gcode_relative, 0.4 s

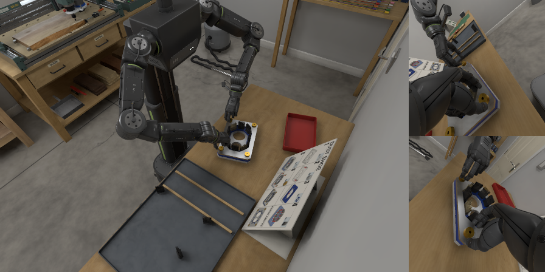R 427 -149 926, -1 -3 -100, 33 94 -3, 30, tips 13 18 104, 20 61 105, 5 61 106, -8 33 53, -18 33 49. L 359 34 925, 1 2 -100, -25 97 2, 32, tips 12 -17 105, 20 -61 105, 5 -62 106, -8 -34 54, -18 -33 49. Base. Camera 823 -736 1873, -41 48 -78, 80 59 -5

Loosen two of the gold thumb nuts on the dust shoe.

T1 G91 G1 X1.0 Y0.0 Z-5.3 A0.1 B-0.1 C-44.9 S30.5
T1 M100 (ring) 0.1 1.2 0.9
T2 G91 G1 X0.1 Y0.1 Z-5.6 A-0.1 B0.2 C-44.6 S31.7
T2 M100 (little) -0.3 0.0 0.9
